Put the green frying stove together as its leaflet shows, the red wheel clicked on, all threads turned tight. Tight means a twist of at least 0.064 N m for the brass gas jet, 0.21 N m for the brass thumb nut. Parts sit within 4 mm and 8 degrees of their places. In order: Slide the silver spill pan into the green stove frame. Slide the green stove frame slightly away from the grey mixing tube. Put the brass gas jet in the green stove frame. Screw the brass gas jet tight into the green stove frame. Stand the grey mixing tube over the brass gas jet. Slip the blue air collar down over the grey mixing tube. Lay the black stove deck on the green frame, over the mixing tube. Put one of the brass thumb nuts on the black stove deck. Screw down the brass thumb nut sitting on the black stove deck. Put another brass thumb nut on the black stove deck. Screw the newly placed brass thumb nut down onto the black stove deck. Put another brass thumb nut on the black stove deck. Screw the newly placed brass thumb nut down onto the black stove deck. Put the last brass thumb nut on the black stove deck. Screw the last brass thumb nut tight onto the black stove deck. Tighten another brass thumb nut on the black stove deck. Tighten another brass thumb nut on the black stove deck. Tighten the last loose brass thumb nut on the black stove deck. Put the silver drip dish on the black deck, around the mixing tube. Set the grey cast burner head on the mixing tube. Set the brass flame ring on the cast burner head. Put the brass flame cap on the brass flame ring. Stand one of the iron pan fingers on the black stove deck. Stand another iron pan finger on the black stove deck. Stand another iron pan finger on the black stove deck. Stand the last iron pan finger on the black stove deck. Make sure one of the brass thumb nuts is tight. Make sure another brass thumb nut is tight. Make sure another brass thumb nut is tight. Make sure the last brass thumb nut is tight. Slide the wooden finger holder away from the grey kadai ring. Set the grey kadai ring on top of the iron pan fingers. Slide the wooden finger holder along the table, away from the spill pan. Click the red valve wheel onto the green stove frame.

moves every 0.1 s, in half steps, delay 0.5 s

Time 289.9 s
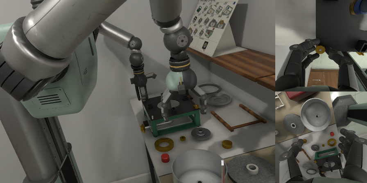C523 R525590403500600501400500508099t500441645i523558647m500558647r477558647e513481339 L488634535500600500515500401026t500520644i523487645m500476647r477489645e433518558

L498498498500500500500i500495501m500501500
Lt500500501m500502501
L502498494m500502500
L518484473500492500500
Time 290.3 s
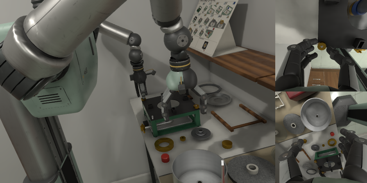C523 R525590403500600500400500508099t500441645i523558647m500558647r477558647e513481338 L488627536500600500516500401037t500527644i523479646m500472647r477479646e429516558

L539472447502482500500
L559472424502476500500
L572476409500472500500
L576484405500470500500
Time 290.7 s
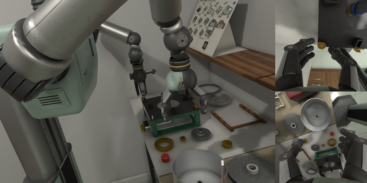C523 R525590403500600500400500508099t500441645i523558647m500558647r477558647e513481338 L488627536500600500516500401038t500529645i523474647m500473647r477474646e429517558

L576490403500470500500e631548481
L576492403500470500500e632540469
L576492403498470498500e629524457
L574494401498470498500e627504447
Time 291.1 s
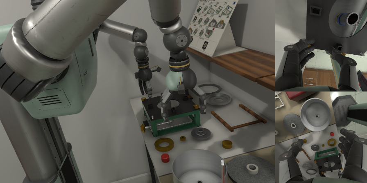C523 R525590403500600500400500508099t500441645i523558647m500558647r477558647e513481338 L500622521500600501532501405037t500528645i523474647m500474646r477474646e445524559

L576494403500470500500e624482440
L576494403500468500500e623462426
L576494403500468500500e615452416
Re502500500 L574492405500470498500e602446407
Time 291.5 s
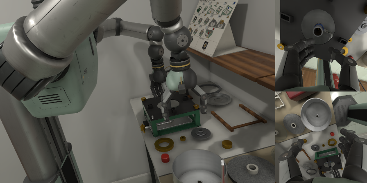C523 R525590403500600500400500508099t500441645i523558647m500558647r477558647e513481338 L518621500500600500553500415037t500528645i523474647m500474646r477474646e473532553

L570492409500472498500e586450406
L559492422500476498500e565478417
L544494439498480500500e544488437
L522498468e522492466
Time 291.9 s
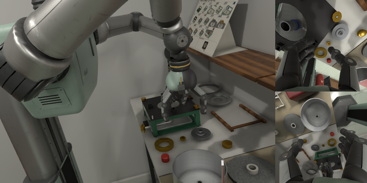C523 R525590403500600500400500508099t500441645i523558647m500558647r477558647e513481338 L535620479499600500571501430037t500528645i523474647m500474646r477474646e500525537

L505496492500498498500
L496498500
hold
hold
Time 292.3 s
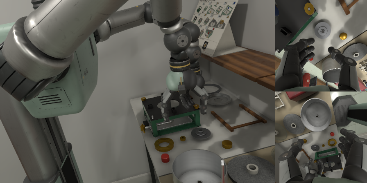C523 R525591403500600501400500508099t500441645i523558647m500558647r477558647e513481339 L549619462499600500583501444037t500528645i523474647m500474646r477474646e515518520

B500506500
B500516500
B499527500
B499537501
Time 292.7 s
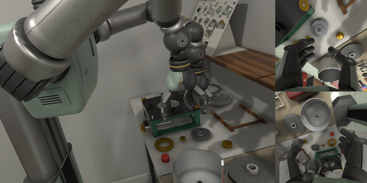C523 R525590403500600500400500508099t500441645i523558647m500558647r477558647e513481339 L550618461500600500584500445037t500528645i523474647m500474646r477474646e516517518

B498546501
B498553501
B498557501
B499559501
